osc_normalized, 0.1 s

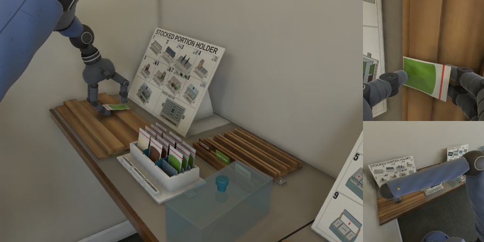R 706 257 38, 32 2 -95, -94 -5 -32, 53, tips 0 -38 176, 15 38 178, -15 37 178. Base. Camera 343 -853 518, 45 78 -44, 86 -50 -1

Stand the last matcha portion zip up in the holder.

[-0.014, -0.002, 0.006, 0.006, -0.104, 0.000, 0.42, 0.000, 0.003, 0.006, 0.000, -0.004, 0.006, 0.000, -0.006, 0.006, 0.000, 0.000, 0.000]
